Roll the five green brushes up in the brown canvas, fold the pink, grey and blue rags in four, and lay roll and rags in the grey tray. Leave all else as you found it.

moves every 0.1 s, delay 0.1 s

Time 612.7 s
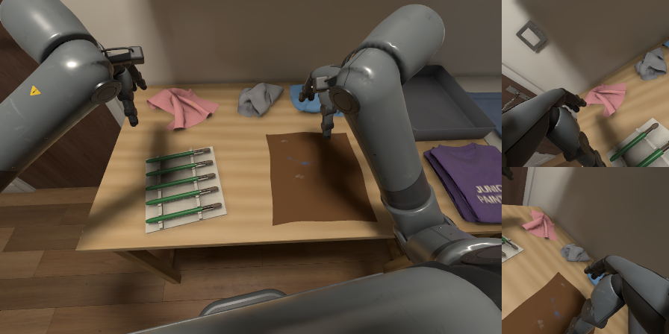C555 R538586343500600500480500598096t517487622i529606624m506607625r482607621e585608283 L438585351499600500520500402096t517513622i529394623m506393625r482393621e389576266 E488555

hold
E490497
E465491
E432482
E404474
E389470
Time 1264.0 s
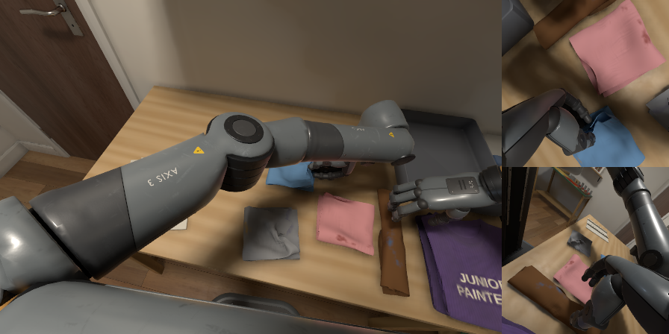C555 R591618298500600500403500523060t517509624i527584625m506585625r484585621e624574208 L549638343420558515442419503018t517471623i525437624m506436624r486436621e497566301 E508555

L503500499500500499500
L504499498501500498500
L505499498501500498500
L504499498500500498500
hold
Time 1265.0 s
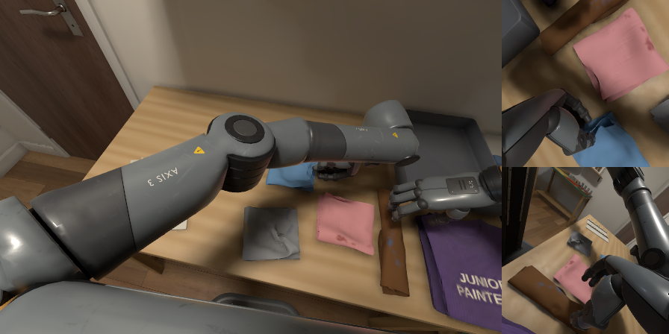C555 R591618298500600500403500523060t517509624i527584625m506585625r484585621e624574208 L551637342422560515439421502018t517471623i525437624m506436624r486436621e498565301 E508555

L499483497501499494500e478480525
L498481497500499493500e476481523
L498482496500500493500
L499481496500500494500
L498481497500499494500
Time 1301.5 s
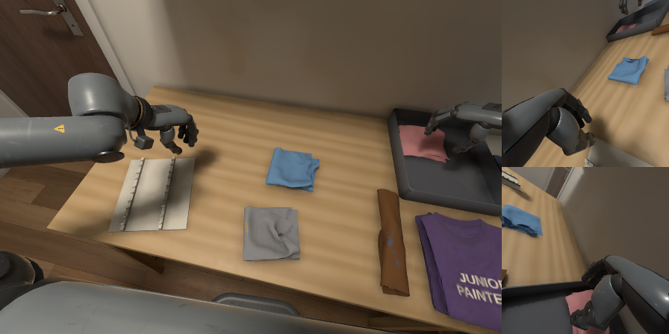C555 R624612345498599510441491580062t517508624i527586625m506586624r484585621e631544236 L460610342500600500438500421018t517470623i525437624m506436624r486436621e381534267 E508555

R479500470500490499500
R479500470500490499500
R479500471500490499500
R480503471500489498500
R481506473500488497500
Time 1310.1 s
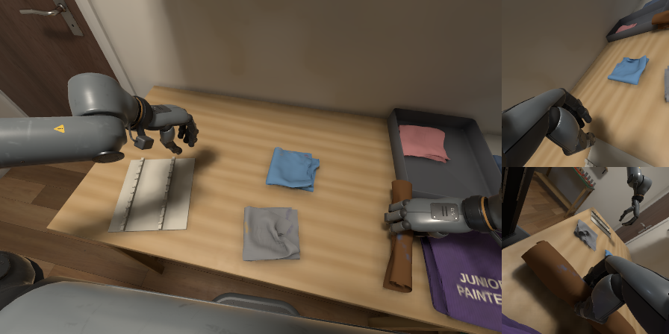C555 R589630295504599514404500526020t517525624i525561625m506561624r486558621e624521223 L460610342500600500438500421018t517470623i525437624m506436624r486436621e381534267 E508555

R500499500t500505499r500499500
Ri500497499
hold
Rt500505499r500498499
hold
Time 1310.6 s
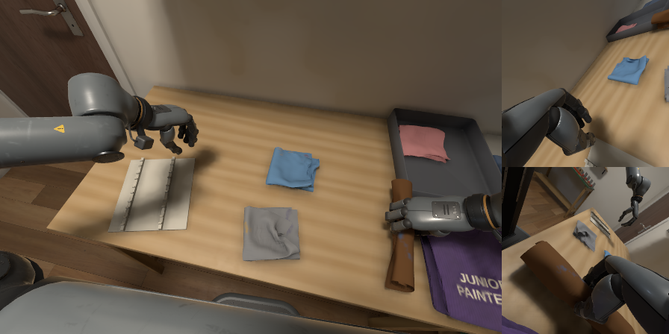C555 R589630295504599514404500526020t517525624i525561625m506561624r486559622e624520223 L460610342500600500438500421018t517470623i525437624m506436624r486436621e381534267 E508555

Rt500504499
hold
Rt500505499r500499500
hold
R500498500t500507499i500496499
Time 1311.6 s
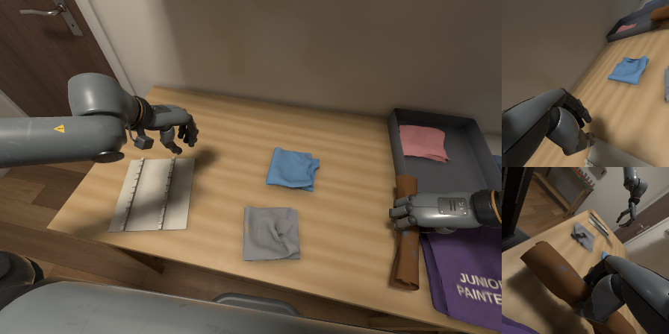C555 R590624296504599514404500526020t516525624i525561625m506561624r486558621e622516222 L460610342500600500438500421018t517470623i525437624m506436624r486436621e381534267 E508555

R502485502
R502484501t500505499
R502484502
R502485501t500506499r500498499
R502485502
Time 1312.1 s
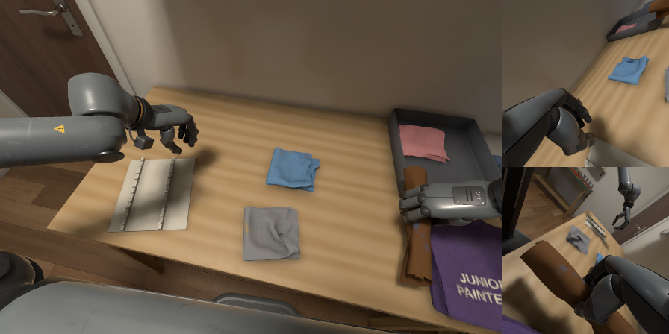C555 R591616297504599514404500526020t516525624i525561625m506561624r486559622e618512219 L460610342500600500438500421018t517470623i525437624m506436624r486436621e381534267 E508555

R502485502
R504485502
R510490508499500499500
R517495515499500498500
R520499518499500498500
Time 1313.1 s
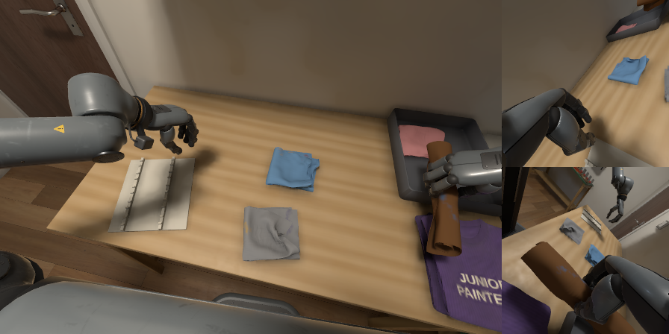C555 R607608310509599512404506526020t517525624i525561625m506560624r486558621e624521224 L460610342500600500438500421018t517470623i525437624m506436624r486436621e381534267 E508555

R521498519500500497500
R521498519500500497500
R520498519499500497500
R520498519499500497500
R521498519500501497500
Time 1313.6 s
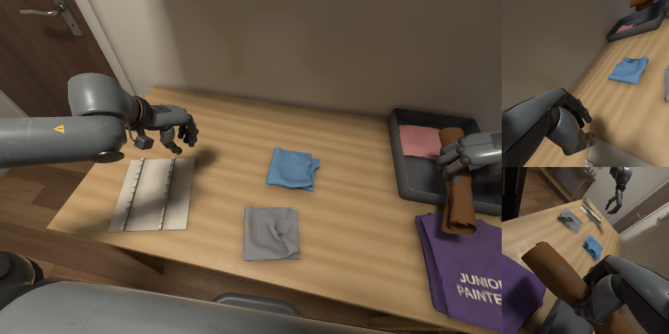C555 R618607321514599510404511526020t517525624i525561625m506561624r486558621e629533230 L460610342500600500438500421018t517470623i525437624m506436624r486436621e381534267 E508555

R521498518500501497500
R518500517499500497500
R517502516499500497500
R516503515500500497500
R516503514500500497500
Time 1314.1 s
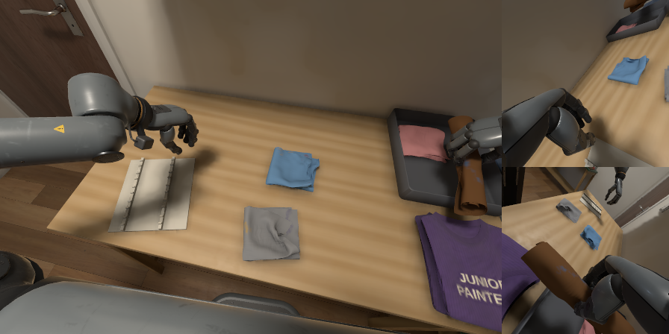C555 R629608330519598509405516526020t517525624i525561625m506560624r486558621e631544238 L460610342500600500438500421018t517470623i525437624m506436624r486436621e381534267 E508555

R516503515499500497500
R516503515499500497500
R516503515500500497500
R516503515500500497500
R516502515500500497500
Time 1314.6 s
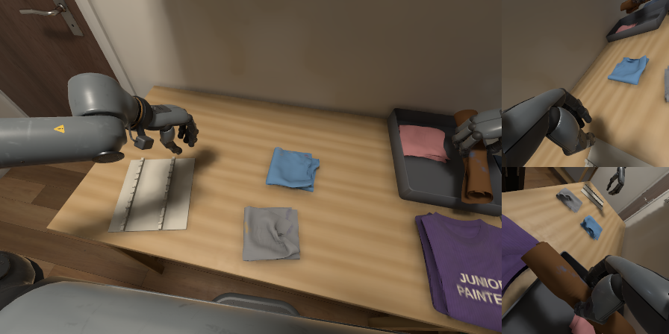C555 R638609338523597508406521526020t517525624i525561625m506561624r486558621e629552248 L460610342500600500438500421018t517470623i525437624m506436624r486436621e381534267 E508555

R517502515500500497500
R517503515499500497500
R516503515499500497500
R516503515500500497500
R515503513500500497500
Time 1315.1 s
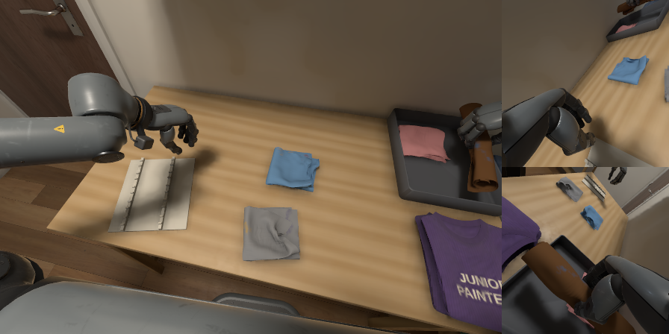C555 R648611347528596507407525526020t517525624i525561625m506561624r486558621e625556261 L460610342500600500438500421018t517470623i525437624m506436624r486436621e381534267 E508555

R509501508
hold
R500499500500500499500
hold
hold
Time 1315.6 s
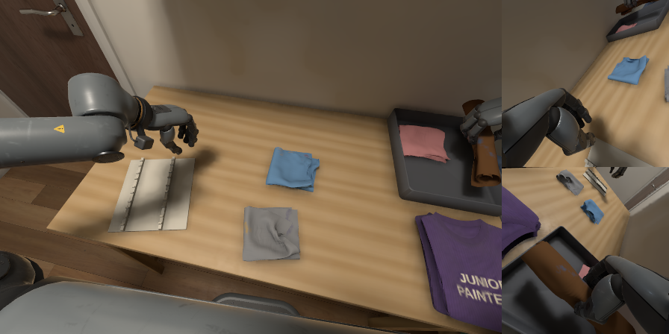C555 R651612350530595507407528525020t517525624i525561625m506561624r486558621e623557265 L460610342500600500438500421018t517470623i525437624m506436624r486436621e381534267 E508555

R500500500
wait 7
R500500500
R501505500499500499500
R503511499499500498500
R503513499499500497500
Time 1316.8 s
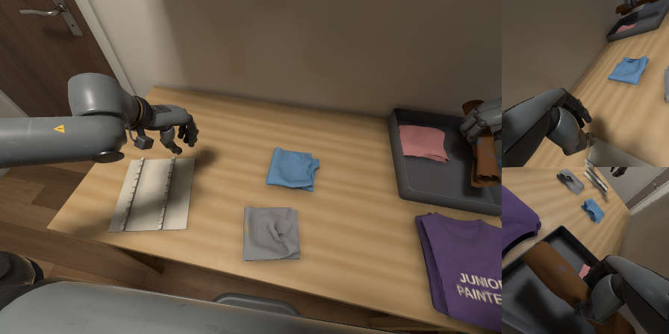C555 R652613350531595506408529525020t517525624i525561625m506561624r486558621e623558266 L460610342500600500438500421018t517470623i525437624m506436624r486436621e381534267 E508555

R503513499499499497500
R503513499499499497500
R503513499499500497500
R503513500499500497500
R503513500499499497500
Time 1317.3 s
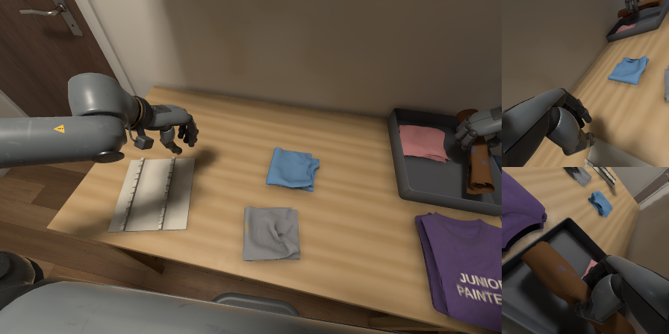C555 R654621350536593505409534524020t517525624i525561625m506561624r486558621e622560267 L460610342500600500438500421018t517470623i525437624m506436624r486436621e381534267 E508555

R503513499499499498500
R503512499499499498500
R504510499500500497500
R504508499
R504507499500500498500
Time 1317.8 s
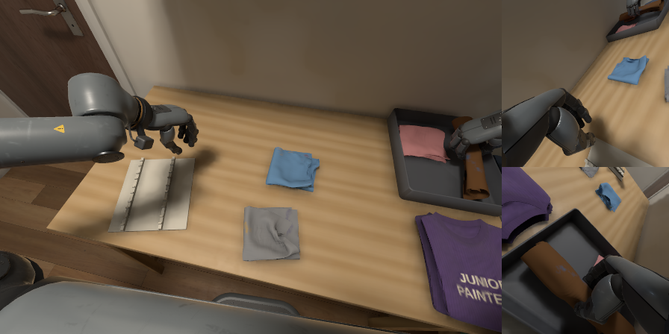C555 R656628349541591504411539523020t517525624i525561625m506561624r486558621e621563267 L460610342500600500438500421018t517470623i525437624m506436624r486436621e381534267 E508555

R503506499499500498500
R503506499499500498500
R503507499500500498500
R503507499500500498500
R504506499
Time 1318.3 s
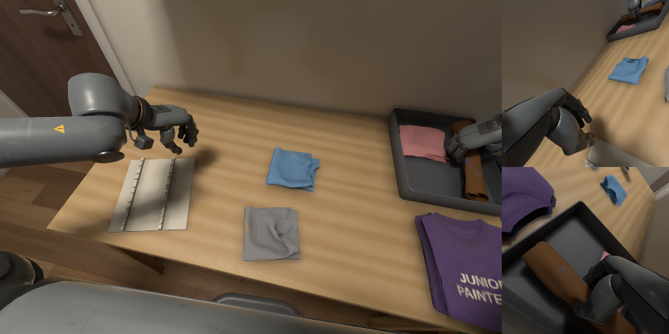C555 R658632349544590503412542523020t517525624i525561625m506561624r486558621e620564268 L460610342500600500438500421018t517470623i525437624m506436624r486436621e381534267 E508555

R504506499500501498500
R504507499
R503506499499500499500
R504504499
R504503499
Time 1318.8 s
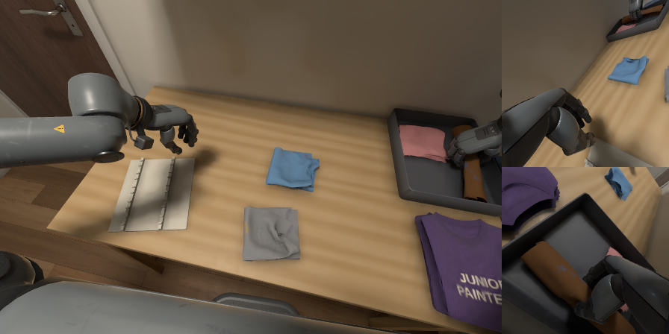C555 R660635348546589502413544523020t517525624i525561625m506561624r486558621e618566270 L460610342500600500438500421018t517470623i525437624m506436624r486436621e381534267 E508555

R504503498
R504503498
R505504498
R505504499
R504503499
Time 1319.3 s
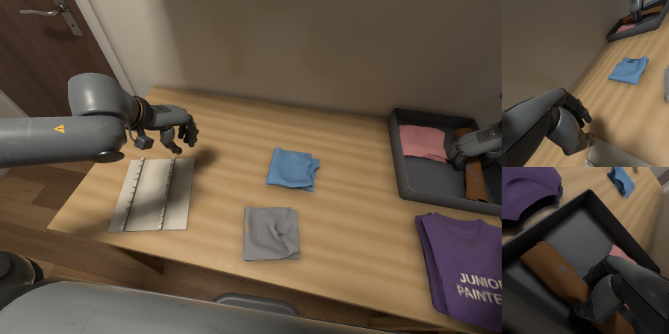C555 R663638348546589502413544523020t517525624i525561625m506560624r486558621e617567272 L460610342500600500438500421018t517470623i525437624m506436624r486436621e381534267 E508555

hold
hold
R500500500
hold
hold
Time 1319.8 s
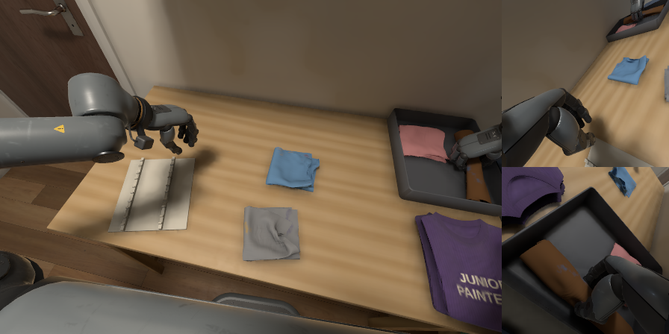C555 R664638348546589502413544523019t517525624i525561625m506560624r486558621e616567273 L460610342500600500438500421018t517470623i525437624m506436624r486436621e381534267 E508555

hold
hold
hold
hold
hold
Rr500499500
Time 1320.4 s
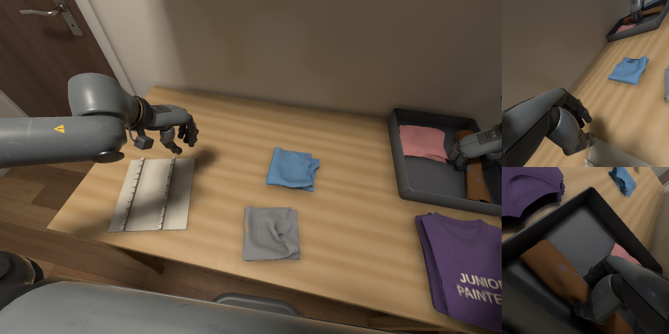C555 R664638348546589502413544523019t517525624i525561625m506560624r486558621e616567273 L460610342500600500438500421018t517470623i525437624m506436624r486436621e381534267 E508555

R499500500t500502499i500502500m500504501r500504500
Rt500496500i501510501m500512501r499509500
R498499501t500491499i501516500m500513500r498518500
Rt500491500i501514500m500513500
R499499500i501510500
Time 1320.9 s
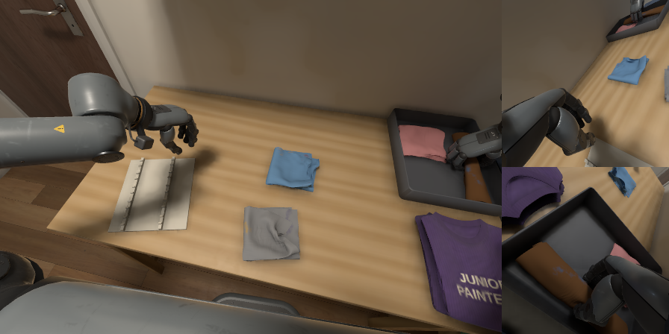C555 R663638348546589502413544523038t516518623i526572624m506574624r485574622e617567272 L460610342500600500438500421018t517470623i525437624m506436624r486436621e381534267 E508555

R499500500i501508500r500504499
R498501500i501507500
R498501500i501507500
Ri501507500
R499501500
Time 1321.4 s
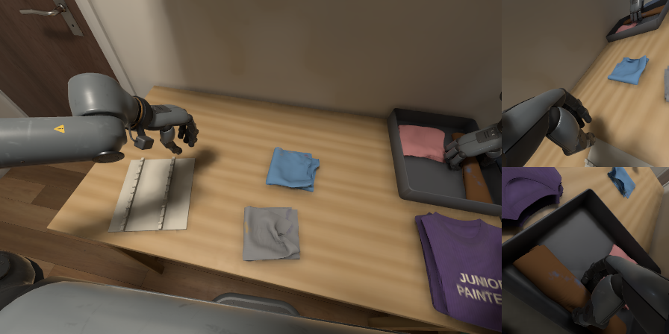C555 R662637348546589502413544523045t516515624i526577624m506578625r485578621e617567272 L460610342500600500438500421018t517470623i525437624m506436624r486436621e381534267 E508555

R498501500i501506501
R499501500
R499501500
hold
hold
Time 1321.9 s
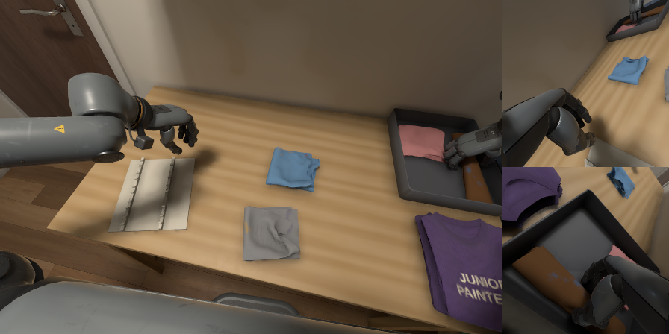C555 R662637348546589502413544523046t516515624i526579625m506578625r485578621e618566271 L460610342500600500438500421018t517470623i525437624m506436624r486436621e381534267 E508555

hold
R499500500
R499498501
R499497501i500503500
R499496500501500501500i500501500
R499495499i500496500
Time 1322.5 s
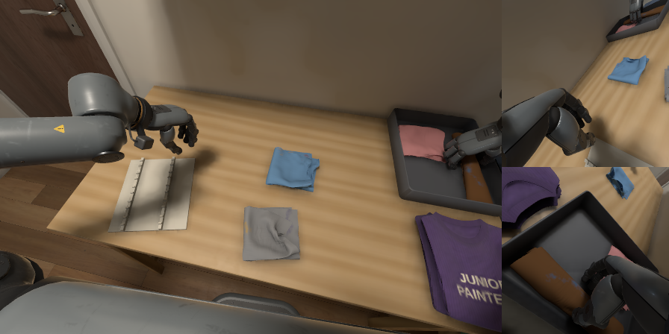C555 R661636348545589502413544523048t516515624i527583625m506578625r485578621e618566270 L460610341500600500438500421018t517470623i525437624m506436624r486436621e381534266 E508555

R499495500
R499495501i500496500e502494502
R499495501500500501500
R498493500500500502500
R496491500500499503500
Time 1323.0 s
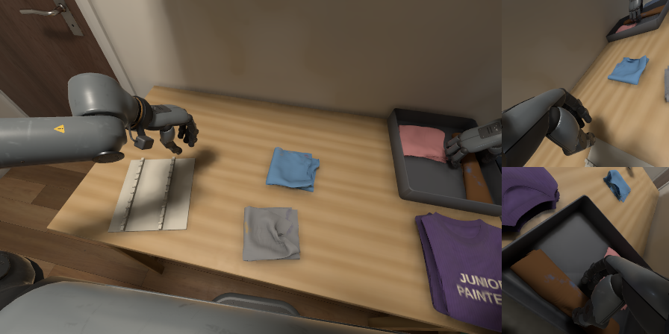C555 R660633348544590502412542523046t516515624i526578625m506578625r485578621e619564270 L460610342500600500438500421018t517470623i525437624m506436624r486436621e381534267 E508555

R496489500501499503500
R496489500501500502500
R496489500500500503500
R496489501500500503500
R496489501501500503500
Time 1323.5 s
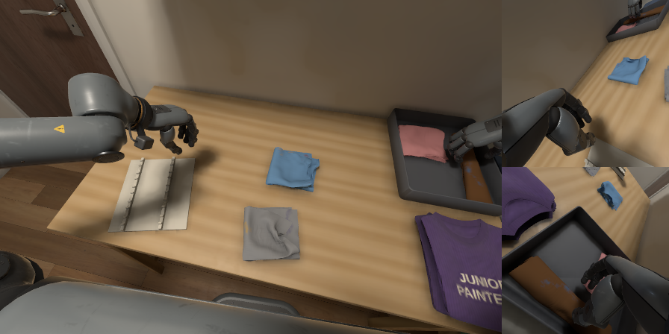C555 R658627349539592504410537523046t516515624i526578625m506578625r485578621e620562269 L460610342500600500438500421018t517470623i525437624m506436624r486436621e381534267 E508555

R495489499501500503500
R491486496500499505500
R485483493500499507500
R482481491500500508500
R482481490500500508500
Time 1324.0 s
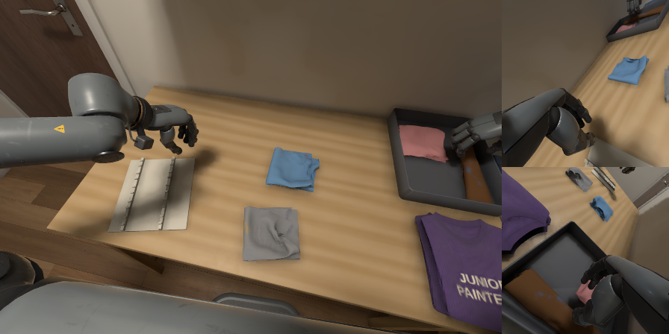C555 R651619346529595505406528522046t516515624i526578625m506578625r485578621e624559263 L460610342500600500438500421018t517470623i525437624m506436624r486436621e381534267 E508555

R482481491500499508500
R484483492500499508500
R490490495
R497497498
hold
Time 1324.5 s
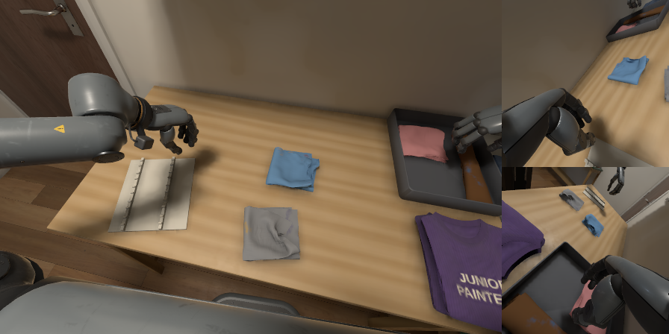C555 R644612343520598505404519521046t516515624i526578625m506578625r485578621e626556257 L460610342500600500438500421018t517470623i525437624m506436624r486436621e381534267 E508555

hold
R483499497500499501500
R466498492499499502500
R460498489498499503500e506492481
R460498489499499503500e505491483
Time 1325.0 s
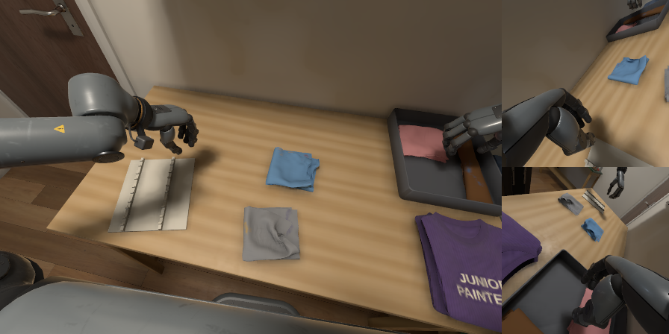C555 R632611340518598504403516519046t516515624i526578625m506578625r485578621e628555252 L460611342500600500438500421018t517470623i525437624m506436624r486436621e381534267 E508555

R461499490499498503500e504493486
R461499490499498503500e503494489
R461498490499499503500e502495491
R461498490499499503500e502493492
R460499490499499503500
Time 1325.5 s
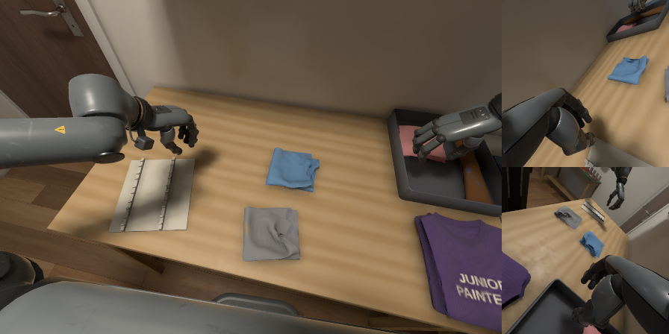C555 R610611334513599502402512516046t516515624i526578625m506578625r485578621e630551245 L460611342500600500438500421018t517470623i525437624m506436624r486436621e381534267 E508555

R461498490499499503500
R460498490498498503500
R461499490498498503500
R461498491499499503500
R460499490499499502500
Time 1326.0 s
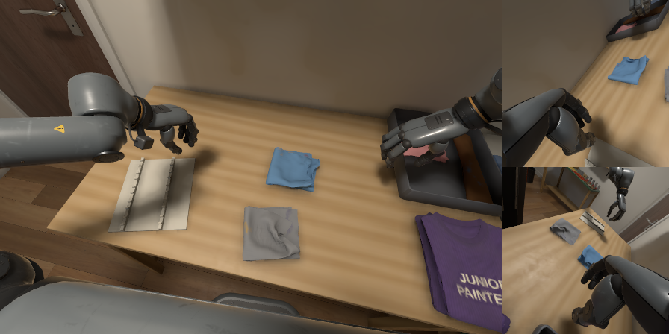C555 R588610328509600500401509514046t516515624i526578625m506578625r485578621e630550243 L460610342500600500438500421018t517470623i525437624m506436624r486436621e381534267 E508555

R459502488499498502500
R458505487500498501500
R457506486500498501500
R457506485500498501500e499504506
R457506485500498501500
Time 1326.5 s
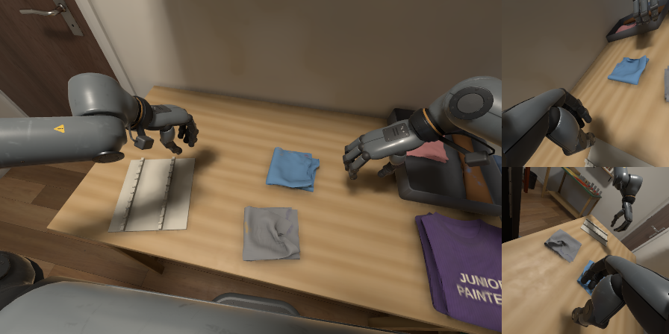C555 R565612320507600499401507510046t516515624i526578625m506578625r485578621e630552245 L460610342500600500438500421018t517470623i525437624m506436624r486436621e381534267 E508555

R456506486500498501500
R456507486500498501500
R457507485501498501500
R457506485501498501500
R456506485500498501500
